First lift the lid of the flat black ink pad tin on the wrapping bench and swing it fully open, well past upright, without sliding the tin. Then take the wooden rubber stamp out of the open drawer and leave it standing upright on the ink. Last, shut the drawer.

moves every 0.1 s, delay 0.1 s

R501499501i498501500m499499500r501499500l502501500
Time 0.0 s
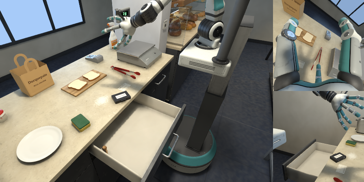C538 R467573483426553542564535569158t500410647i585472647m553573647r447573647l415472647e593484490

Ri500500499m497495501r503495501l500500499
Ri499500499m490486505r510486505l501500499
Ri498501500m490486505r510486505l502501500
Ri496501500m490486504r510486504l504501500
Ri496501500m490486502r510486502l504501500
Ri496501500m490486501r510486501l504501500
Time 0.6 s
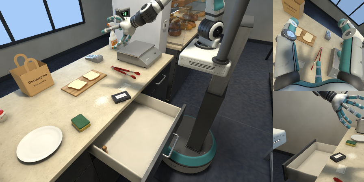C538 R467573483426553542564535569140t500410647i582473646m543558652r457558652l418473646e592484490

Ri495502500m490486501r510486501l505502500
Ri495502500m490486499r510486499l505502500
Rm490486499r510486499
Rm490486498r510486498
Ri499500500m490487497r509488498l501500500
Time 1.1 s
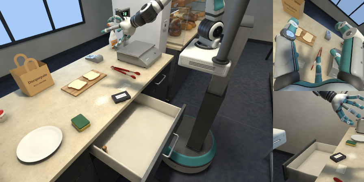C538 R467573483426553542564535569106t500410647i575476647m527537652r473537652l425476647e592484490

Rm490487496r508489497
Rm490487495r508489497
Rm491487494r507490497
Rm491488493r507491497
R503498501m491488492r507491497
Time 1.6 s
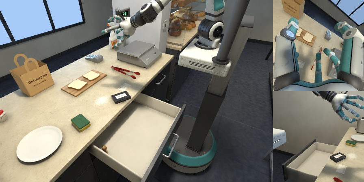C538 R467573483426553542564535569076t500410647i574476646m513518646r485520648l426476646e592484490

Rm492488492r506491497
Rm492489491r506491497
Rm493489490r506491496
Rm493490490r507491495
R501501499499501500500m493491489r507491494
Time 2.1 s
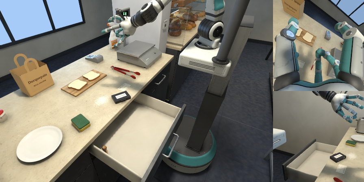C538 R467572484426553542564535569052t500410647i574476646m501500634r493508645l426476646e593484490

R503508494496503500500m493492488r506492494
R504516489492506501500m493492488r504495497
R505523483489509501500m494493487
R506528478486511500500m495493487
R506531475486512500500m496495488
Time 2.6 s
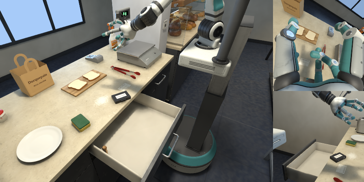C538 R468579479429557542569542559056t500410647i574476646m491487616r501499639l426476646e589485487

R506532474486512501500m498497490
R507532474487513501500m499498492
R507531474487513501500m500499494
R507531474487513501500m500500494
R507530474488514501500m500501495
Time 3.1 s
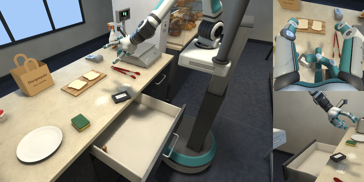C538 R471597465439567542579554529060t500410647i574476646m487482601r501498639l426476646e579491478

R507530474488514501500m500501495
R506531474489515501500m500501495
R506530475489515501500
R506530477490515501500
R506529478490516502500
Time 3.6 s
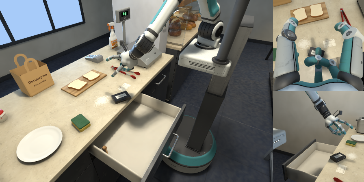C538 R475614450449575543581558494060t500410647i574476646m487483594r501498639l426476646e569499468

R506529479491516502500
R505528480491516502500
R505528482491516502500
R504527484492516502500
R504527485492516502500
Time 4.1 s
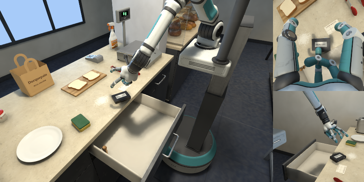C538 R478630439460581544572557461059t500410647i574476646m487483593r501498639l426476646e562510458

R504527486492517502500
R503526488493517502500
R503525490494516502500
R503523493494515502500
R502517495495512502500
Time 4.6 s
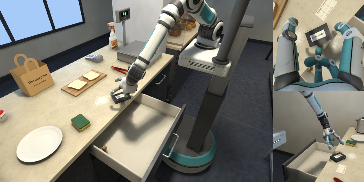C538 R480645432471585544554553434059t500410647i574476646m487483593r501498639l426476646e556521451

R501511497497508501500
R501505499499504500500
hold
R501499501
hold
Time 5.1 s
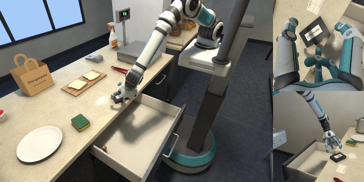C538 R480651430475587544543550425059t500410647i574476646m487483593r501498639l426476646e553526449

R501501500
R501510499499501501500
R501520499
R500524501
R498522503500501500500
R497519506
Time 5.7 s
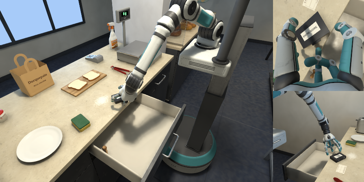C538 R480659429475587543542550424059t500410647i574476646m487483593r501498639l426476646e551531448

R497514508
R497507508
R498502507
R500500505
Rr500501500
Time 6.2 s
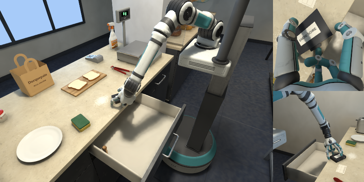C538 R478665433476587543542550424060t500410647i574476646m487483593r502498638l426476646e548536448

hold
Rr500503500
Ri490504501r499503501l510504501
Ri484505502r499504502l516505502
R501499500i484505502r499503503l516505502
Ri484505500r499503504l516505500
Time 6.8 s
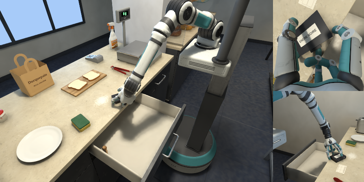C538 R478665433476587543542550424059t500410647i564479648m487483593r501498637l436479648e548536448

Ri484506500r500501503l516506500
Ri485507500l516506500
Ri484506499r499500502l516505499
Rr498500501
R501501501r497499499
Rr496500499
hold
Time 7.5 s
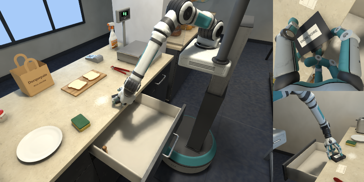C538 R478665433476587544542550424059t500410647i561481648m487483593r501498639l440482648e548536448

Rr502500498
Rr505500498
Rr509494491
Rr509491489
Rr507490488
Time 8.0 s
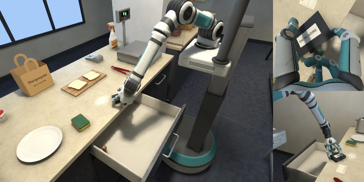C538 R477665433476587544542550424062t500410647i561481648m487483593r505496634l440482648e548536448

Rr502493491
Rr499497495
Rr498501500
Rr498502503
hold
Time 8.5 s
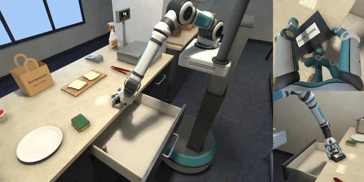C538 R477665433476587544542550424067t500410647i561481648m487483593r508489625l440482648e548536448

hold
hold
Ri509497500r499501501l490497500
Ri510497500l489497500
Ri513496499l485495498
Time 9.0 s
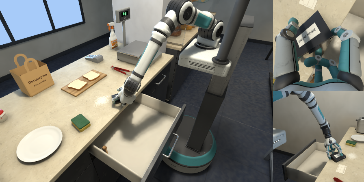C538 R478665433476587544542550424065t500410647i563480648m487483593r507491628l437481648e548536448

Ri514496497l484495496
Ri511497498l489497498
Ri506497499l495498500
Ri503498500l498499501
Ri502499501l498499501
Ri503499500l497498500
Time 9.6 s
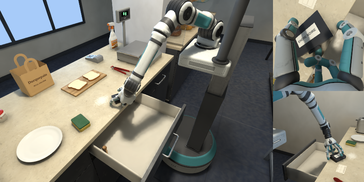C538 R478665433476587543542550424065t500410647i580474646m487483593r506491628l420475647e548536448

Ri503499500l496498500
Ri504498499l495498499
Ri504498499l495498499
R500498501i504499499l495498498
R498491504501499501500i504499499
R495483508502498501500i504499499
R494481512503497501500
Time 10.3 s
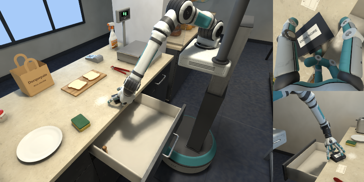C538 R477663434475586544542551425065t500410647i588472645m487483593r506491628l410471645e548535449

R494482515503496502500
R493484517503496502500
R492485518504496502500
R492488519504496502500
R491491520504495503500
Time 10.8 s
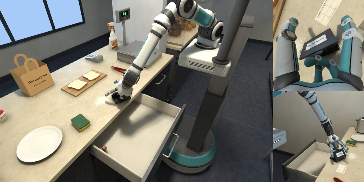C538 R472655442469583547546556431065t500410647i590471645m487483593r506491628l410471644e549529453

R491494521504495503500
R490497521504495503500
R490500521504495503500
R491503520504494503500
R492504519504495503500
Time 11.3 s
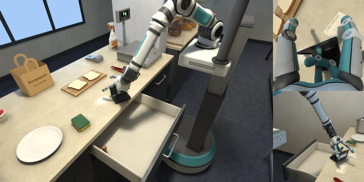C538 R466653453460577549549563440065t500410647i590471645m487483593r506491628l410471644e548527457

R493502517503496503500
R497492509
R501483502
R502485499500500501500
hold
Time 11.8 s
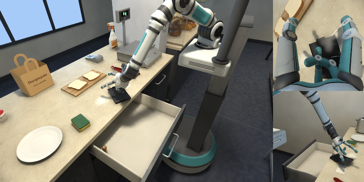C538 R463650459455574550550567445065t500410647i590471645m487483593r506491628l410471644e547525460

hold
R501499500
R502498498t500501500i494502502m507509524r490514511l506502502
R502496486501499500500t500505500i490503502m531542554r476534518l510503502
R502494472501497501500t500509500i488503502l512504502
R503495463502491502500t500510500i489503501r484522509l511503501
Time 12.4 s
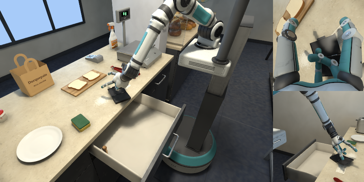C538 R463649456455574550550567445052t500412647i585473646m494492617r498503638l415473646e548524459

R504498463503485502500t500508500i490503500l510503500
R504499465504482502500t500507500i490503500l510503500
R504499466504481503500t500506500i490503500l511503500
R504499466504481503500t500508499i490503500l511504500
R504500466504482503500t500509500i490504500l511504500
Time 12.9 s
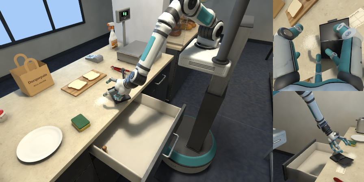C538 R464648436440569540559572464075t500426647i568478647m518525647r482525646l432478647e553525451

R503500467504482503500t500511500i490504500l511504500
R503499467504482503500t500511500i489504500l511503500
R503499467504482503500t500511500i489503500l511503500
R503499467504481503500t500511500i489503500l511504500
R503500468504481503500t500511500i489503500l511504500
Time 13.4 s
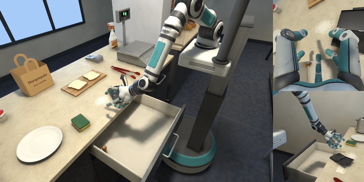C538 R465648417426563523563577491064t500441647i553483647m518525647r482525646l448483647e557527445

R503500467504482503500t500511500i489504500l511504500
R502499467504482503500t500511500i489504500l512504500
R502499467503481503500t500511500i489504500l512504500
R503499468503481503500t500511500i489503500l505502500
R503500468504482503500t500506500i494502500l505501500
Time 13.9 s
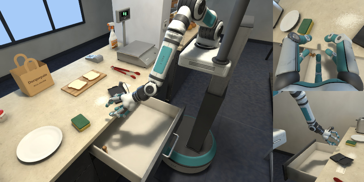C538 R466648398418558501557580518053t500459647i537488647m518525647r482525646l465489647e559529441

R502502468504482503500t500506499i496501499
R501508468504482503500i496501498m498497499r502497499l505501499
R500520470503482502500t500507497i490503496m494492496r506492496l510504496
R499533473503484502500t500502500i499500500m501500500r500501500l501501500
R498543482502489502500t500503499i497501499m498497499r502498499l504502498
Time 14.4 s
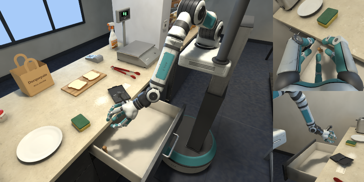C538 R467653380419555478543580541042t500469646i527491645m516522645r484522645l472491646e558535438

R497549491501494501500t500499502i504499502m503505502r497505502l496498502
R497551498500497500500t500499501
R497550501
R498542502
R498531502l499500500
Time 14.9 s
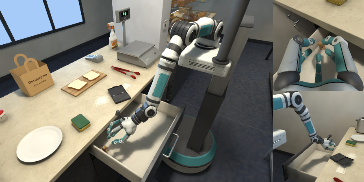C538 R465678374422554470537580548045t500469647i528491646m517525646r483525646l471490647e553559434

R499515501i501500500
R501504502
R501499501
hold
R499500500t500502500i499500500m500499500r500499500l502501500
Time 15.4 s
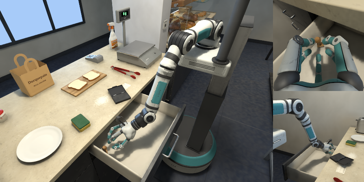C538 R465687374422554470537580548046t500469647i529491646m518525646r482525646l470490647e552567434

R493503498t500501500l501501500
R487508496t500504499i494502498m497495498r503495498l506502498
R484511494500500501500t500501500i499500500m500499500r500499500l501500500
R483511493t500501500i499500500m500499500l501500500
R484510493t500505498i494502498m496495498r504495498l507502498
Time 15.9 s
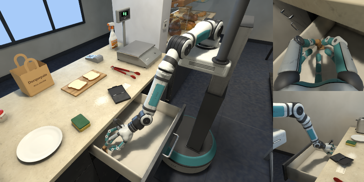C538 R460691372421554470537580548040t500472646i526492646m516522645r484523645l474492646e551574435

R486508495t500501501i500500501m500500501r500501501l500500501
R493505497t500501500i498501500m499499500r501499500l502501500
Rt500498501i503499501m501502501r499502501l497499501
Rm501501501r499501501
R501498501
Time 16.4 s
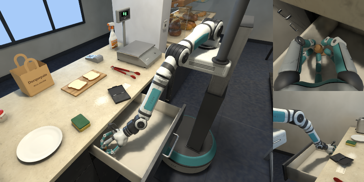C538 R454695369421554470536580548037t500473646i525492646m516521646r484522646l476492646e551584436

hold
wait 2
R500499502
hold
hold
R501498501
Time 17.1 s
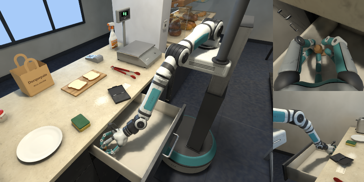C538 R453695370421554470536580547040t500473646i527491646m517522647r483523647l474492646e551584436

hold
Ri497501500m498497500l503501500
hold
Ri497501500m498497500l503501500
Ri497501500m498497500l503501500
Ri497501500m498497500l503501500
Ri497501500m498497500l503501500
Ri497501500m498497500l503501500
Ri497501500m498497500l503501500
Ri497501500m498497500l503501500
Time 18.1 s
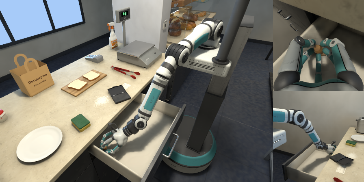C538 R453695370421554470536580548035t500473646i521493646m512516647r483523647l480494647e551584436

Ri497501500m497497500l503501500
Ri497501500m497497499l503501500
Ri497501500m497497499
Rm496496498l503501500
R501498501i497502500
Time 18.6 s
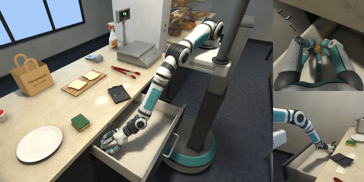C538 R453694370421554470536580547033t500473646i519494647m510514648r483523647l481494648e551584436

R501495501l504501499
R502494501i497502500m498497499l505502498
R505494501
R511489501
R518479501
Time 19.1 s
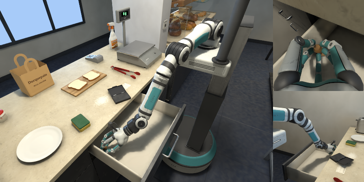C538 R455693370421554470536580548033t500473646i518495649m509514648r483523647l480493649e551582436

R519466501
R513453501
R506445501500500499500
R502442501
R500442501
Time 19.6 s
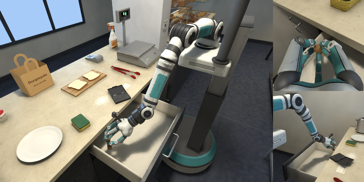C538 R461671370422554469537580547033t500473646i518495649m509514648r483523647l480494649e553559434

R500442501501501499500
R501443505
R503446512500501499500
R505457525500503499500
R507472539500504500500
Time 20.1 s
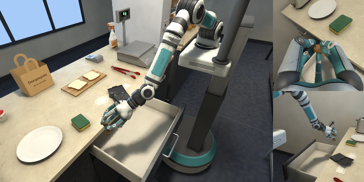C538 R462642373422555471538579547033t500473646i518495649m509514648r483523647l480494649e558533440

R509487549500505501500
R510496552500506501500
R510500552500506500500
R510501552500505500500
R510501553500506501500
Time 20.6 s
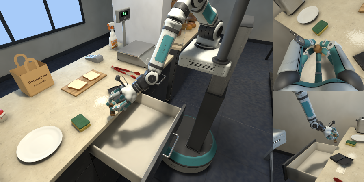C538 R466637399419555478542580543033t500473646i518495649m509514648r483523647l480494649e560518450

R510501553500506501500
R510501553500506500500
R510500553500506500500
R510501552500505501500
R509503551500505501500
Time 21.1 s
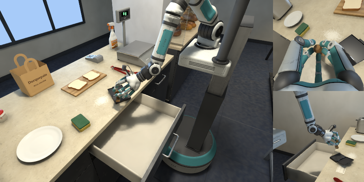C538 R471638428417554486546580539033t500473646i518495649m509514648r483523647l480494649e559512460

R508508542500505501500
R506515527
R504516514501502500500
hold
hold
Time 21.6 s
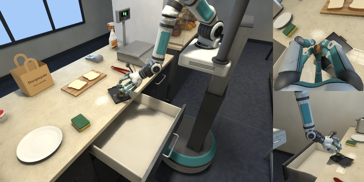C538 R473644444416554491547580536033t500473646i518495649m509514648r483523647l480494649e554513465

hold
hold
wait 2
R501500500
hold
R501499500
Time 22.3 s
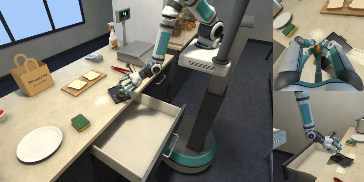C538 R473644444416554491547580536033t500473646i518495649m509514648r483523647l480494649e554513465

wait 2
R501502500
R501506500
R502508499
R502506499
R502503500
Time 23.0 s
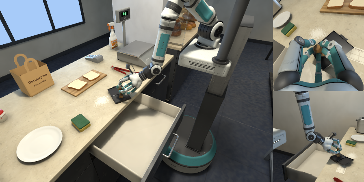C538 R473646443416553491547580536033t500473646i518495649m509514648r483523647l480494649e552515464

hold
R501500501
hold
hold
hold
